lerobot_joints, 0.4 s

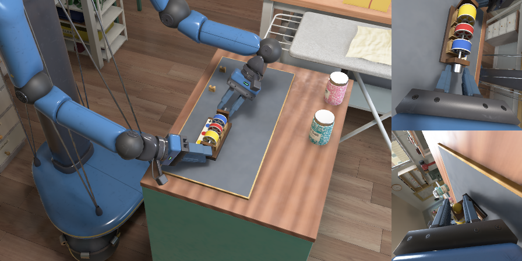R joints -3 -4 87 63 -42 -150, 552 -59 55, 67 63 -39, -44 -8 -89, 31. L joints 5 25 64 35 -110 109, 515 134 56, -31 -56 -77, -87 -16 46, 28. Torso joints 630. Base. Camera 974 -796 1069, -36 58 -73, 85 52 0
{"right_j1.pos": -2.9, "right_j2.pos": -4.3, "right_j3.pos": 87.4, "right_j4.pos": 63.3, "right_j5.pos": -41.6, "right_j6.pos": -150.0, "right_grip.pos": 33, "left_j1.pos": 5.0, "left_j2.pos": 25.0, "left_j3.pos": 64.4, "left_j4.pos": 34.7, "left_j5.pos": -110.2, "left_j6.pos": 109.2, "left_grip.pos": 30, "t1.pos": 629.5, "forward.pos": 0.0, "left.pos": 0.0, "turn_left.pos": 0.0}

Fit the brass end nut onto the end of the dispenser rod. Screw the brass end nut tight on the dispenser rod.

{"right_j1.pos": -3.7, "right_j2.pos": 1.7, "right_j3.pos": 91.1, "right_j4.pos": 40.0, "right_j5.pos": -61.5, "right_j6.pos": -118.2, "right_grip.pos": 12, "left_j1.pos": 3.5, "left_j2.pos": 8.8, "left_j3.pos": 91.2, "left_j4.pos": 29.4, "left_j5.pos": -94.2, "left_j6.pos": 100.4, "left_grip.pos": 14, "t1.pos": 629.4, "forward.pos": -0.1, "left.pos": -0.1, "turn_left.pos": 0.0}
